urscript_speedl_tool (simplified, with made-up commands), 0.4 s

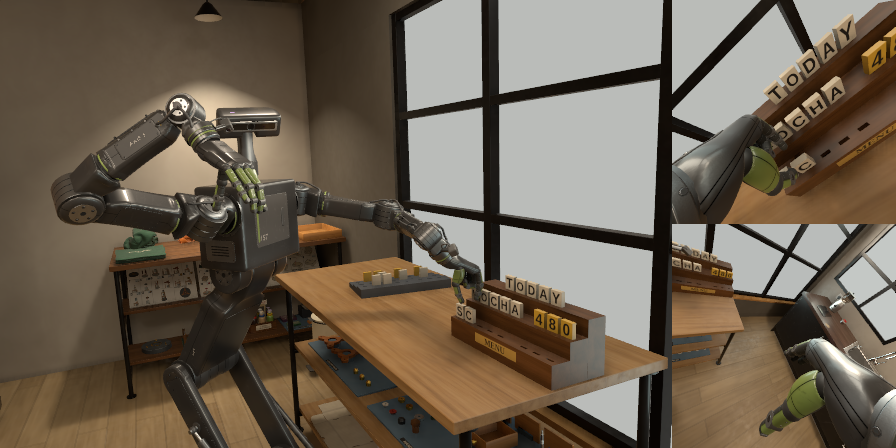R -205 101 989, 0 100 0, 88 0 -48, 96, tips 15 -12 123, 21 106 124, 4 106 125, -13 107 122, -28 104 102. L 357 437 1349, 6 100 0, -95 6 -30, 19, tips 15 -24 124, 15 -71 126, 7 -44 72, -10 -40 65, -21 -39 58. Base. Camera 566, -1 15 99, 100 6 0

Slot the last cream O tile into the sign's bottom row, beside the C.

right: speedl(in_tool([0.000, 0.000, 0.000, 0.00, 0.00, 0.00]), a=5)
right: rq_move(0)
right: set_thumb([0.000, 0.000, 0.000])
right: set_index([0.000, 0.000, 0.000])
right: set_middle([0.000, 0.000, 0.000])
right: set_ring([0.000, 0.000, 0.000])
right: set_little([0.000, 0.000, 0.000])
left: speedl(in_tool([-0.123, -0.020, -0.066, -0.01, 0.01, 0.56]), a=5)
left: rq_move(205)
left: set_thumb([0.000, 0.000, 0.000])
left: set_index([0.000, 0.000, 0.000])
left: set_middle([0.000, 0.000, 0.005])
left: set_ring([0.000, 0.000, 0.002])
left: set_little([-0.002, 0.000, 0.003])
set_base([0.000, 0.000, 0.000])
